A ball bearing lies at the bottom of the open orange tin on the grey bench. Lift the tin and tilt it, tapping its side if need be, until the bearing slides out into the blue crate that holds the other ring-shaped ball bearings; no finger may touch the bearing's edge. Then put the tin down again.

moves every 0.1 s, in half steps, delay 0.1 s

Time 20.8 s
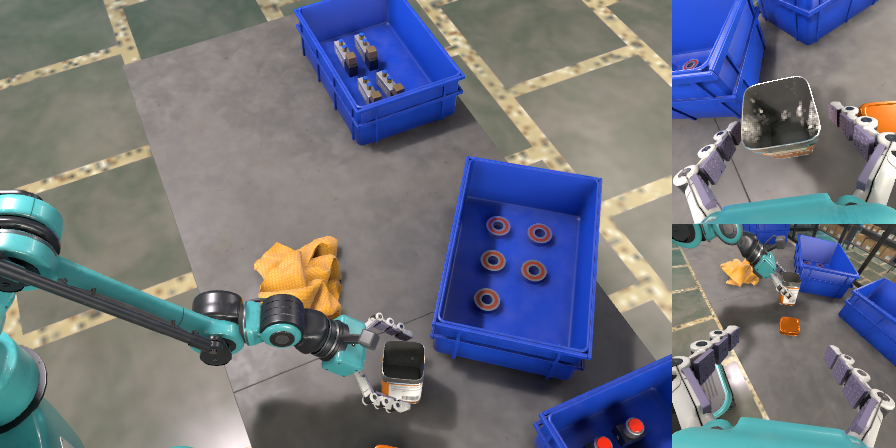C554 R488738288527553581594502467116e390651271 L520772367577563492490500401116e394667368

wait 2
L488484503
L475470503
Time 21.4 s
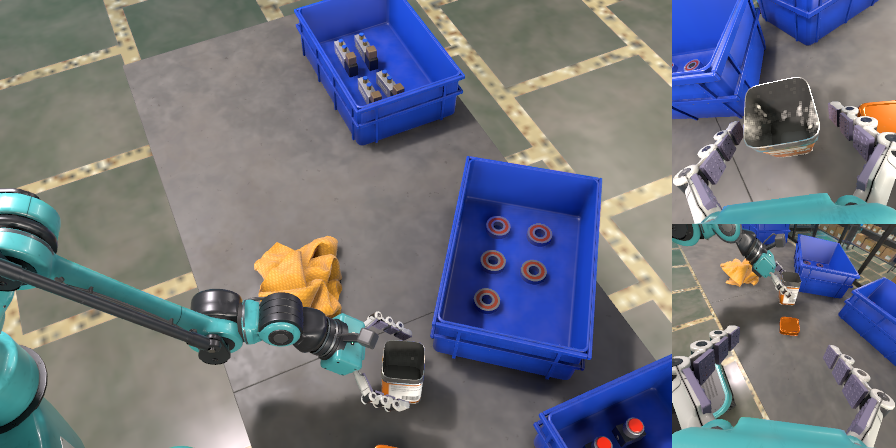C554 R489738288527553581594502467116e390651271 L519770367577563492490500401116e393666368

L431418507
L425410508
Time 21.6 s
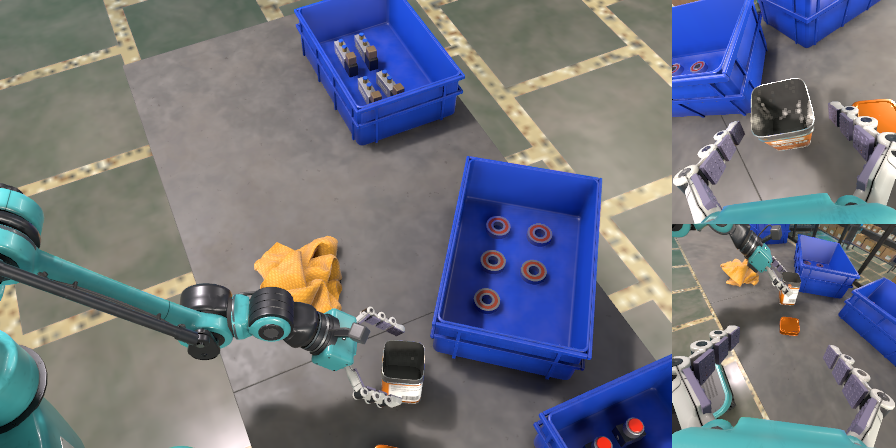C554 R489738288527552581594502467116e390651271 L515766368577563492490500401116e388662368

L425410508
L430414509
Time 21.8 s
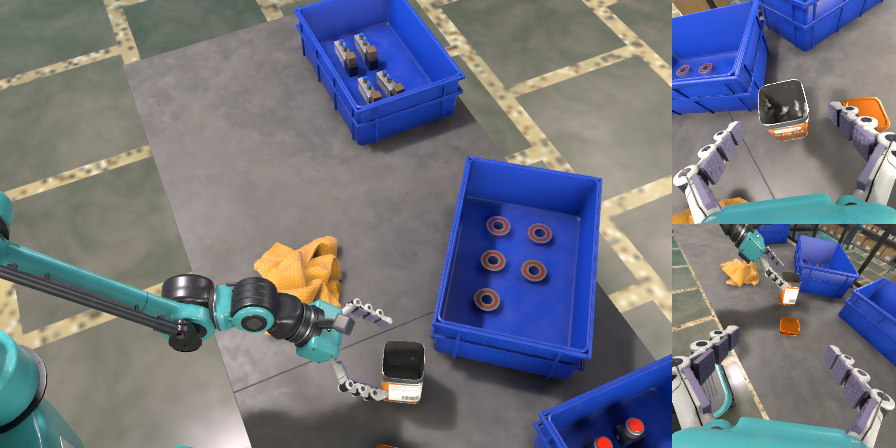C554 R488738288527552581594502467116e391651271 L509759368577563492490500401116e379657368

L441428507
L455446506
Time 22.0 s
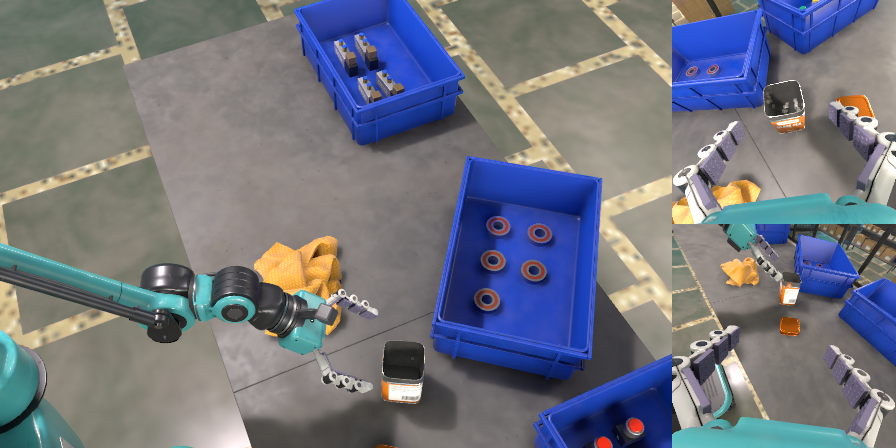C554 R488738288527552581594502467116e391651271 L503752369577563492490500401116e371653368

L472466503
hold
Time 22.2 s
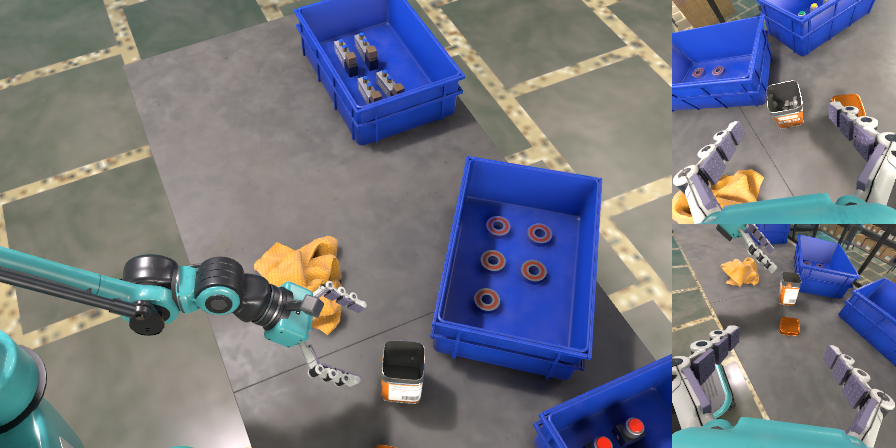C554 R488737288527552581594502467116e391651271 L499747369577563492490500401116e364651367

hold
hold
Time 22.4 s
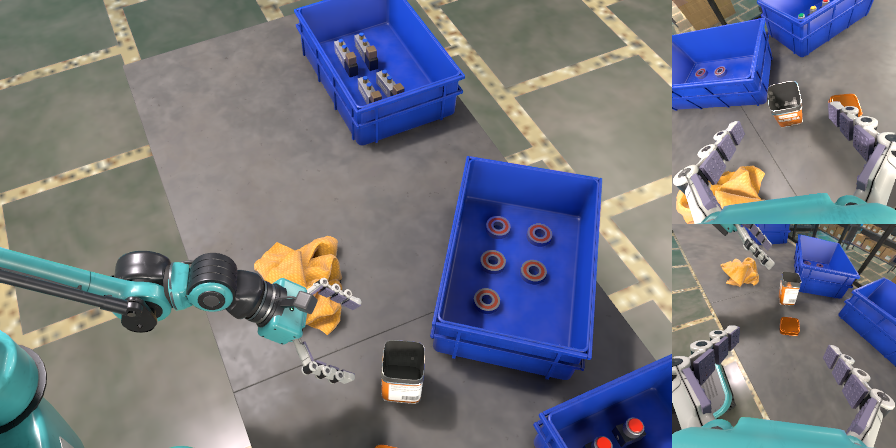C554 R488738288527552581594502467116e391651271 L497745369577563492490500401116e362650367

hold
hold
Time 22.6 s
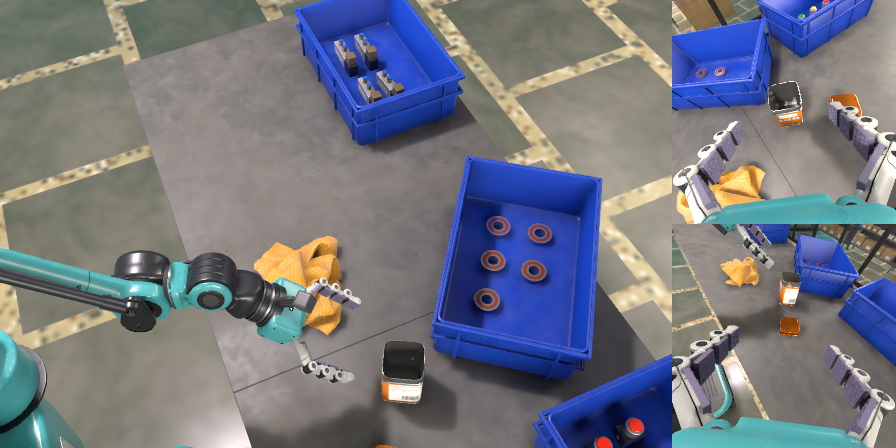C554 R489738288527553581594502467116e391651271 L497745369577563492490500401116e362650367

hold
hold
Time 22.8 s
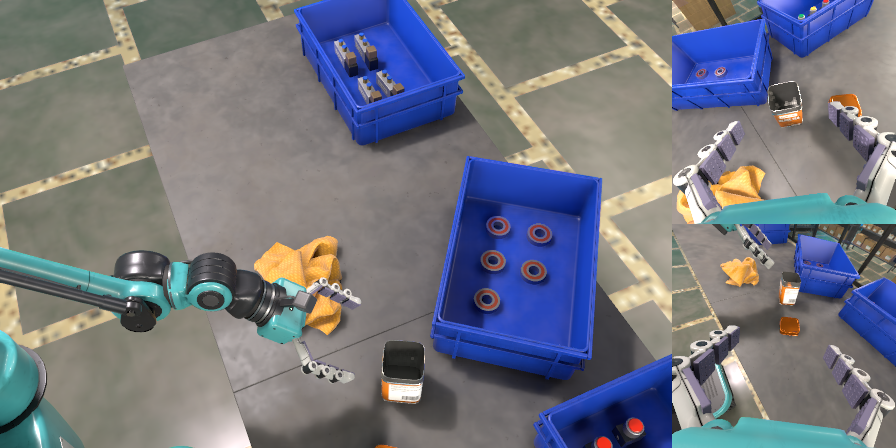C554 R489738288527553581594502467116e391651271 L497745369577563492490500401116e362650367

hold
hold
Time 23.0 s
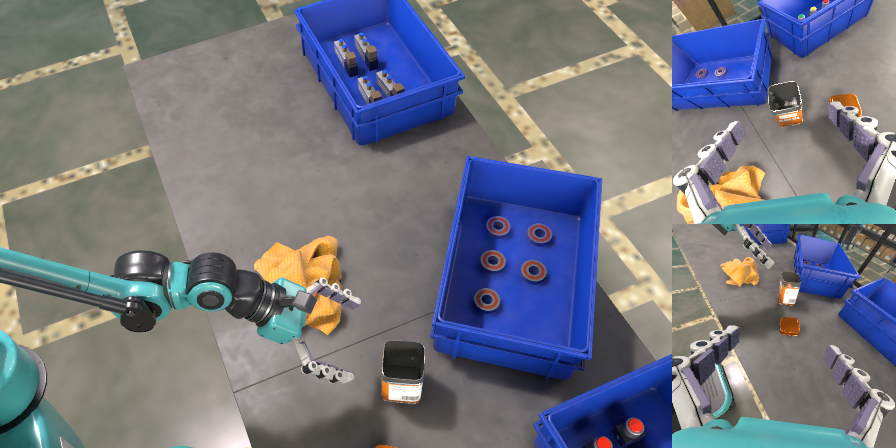C554 R489738288527553581594502467116e391651271 L497745369577563492490500401116e362650367

hold
hold
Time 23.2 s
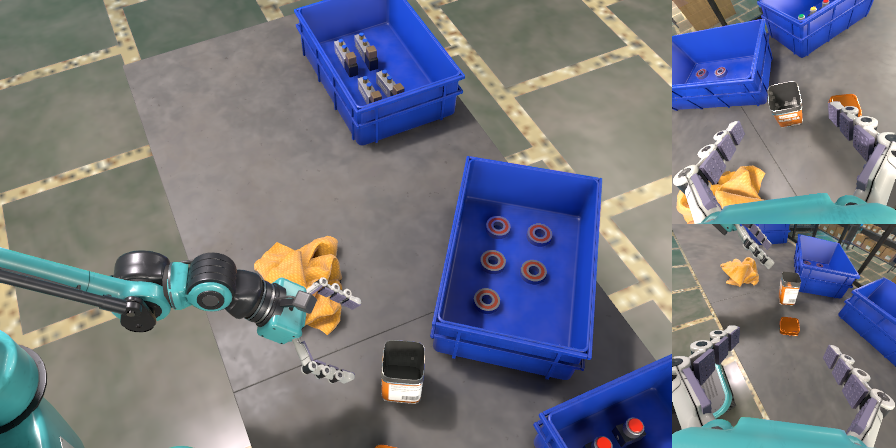C554 R489738288527553581594502467116e391651271 L497745369577563492490500401116e362650367

done
